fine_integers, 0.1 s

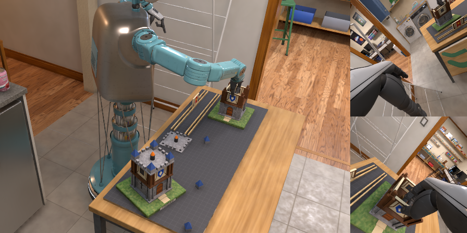R 487 -312 168, -1 4 -100, 76 65 2, 3, tips 15 37 125, 24 55 126, 7 56 125. L 288 392 234, 0 0 -100, -92 39 0, 64, tips 15 8 124, 15 -100 126, 6 -43 74. Base. Camera -339 -1626 1059, 30 76 -57, 94 -32 7
48660,-31211,16803,-12991,-28340,-431,341,1534,3718,12452,2428,5488,12570,679,5630,12536,28813,39179,23367,17345,-26175,-12,6425,1456,777,12430,1477,-9954,12562,596,-4341,7434,0,0,0

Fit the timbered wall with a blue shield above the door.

48620,-31232,16722,-12980,-28324,-411,0,1435,3718,12452,2428,5488,12670,679,5530,12536,28833,39158,23380,17346,-26175,-13,6413,1467,695,12435,1473,-10106,12553,598,-4342,7445,0,-3,0
